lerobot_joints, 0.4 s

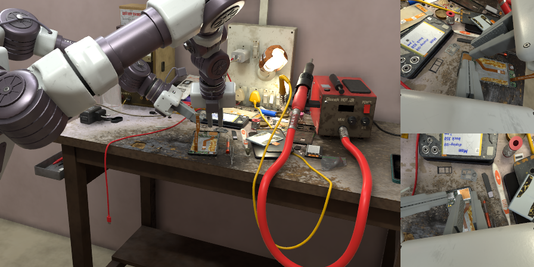R joints -49 141 29 96 -34 9 -52, 638 -322 32, 45 8 -89, 30 -95 6, 16. L joints 99 -10 -122 59 -6 14 -70, 636 -287 34, 25 -79 -56, -95 -30 0, 0. Torso joints 490. Camera -458 -720 462, 86 35 -36, 38 -92 2
{"right_j1.pos": -49.0, "right_j2.pos": 141.5, "right_j3.pos": 29.3, "right_j4.pos": 95.9, "right_j5.pos": -33.7, "right_j6.pos": 8.7, "right_j7.pos": -52.4, "right_grip.pos": 16, "left_j1.pos": 99.5, "left_j2.pos": -9.9, "left_j3.pos": -121.6, "left_j4.pos": 59.2, "left_j5.pos": -6.2, "left_j6.pos": 13.8, "left_j7.pos": -69.8, "left_grip.pos": 0, "t1.pos": 489.9}

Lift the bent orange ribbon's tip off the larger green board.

{"right_j1.pos": -49.1, "right_j2.pos": 141.5, "right_j3.pos": 29.3, "right_j4.pos": 95.9, "right_j5.pos": -33.7, "right_j6.pos": 8.6, "right_j7.pos": -52.4, "right_grip.pos": 16, "left_j1.pos": 96.6, "left_j2.pos": -10.4, "left_j3.pos": -122.6, "left_j4.pos": 57.1, "left_j5.pos": -5.0, "left_j6.pos": 14.4, "left_j7.pos": -71.7, "left_grip.pos": 0, "t1.pos": 489.9}
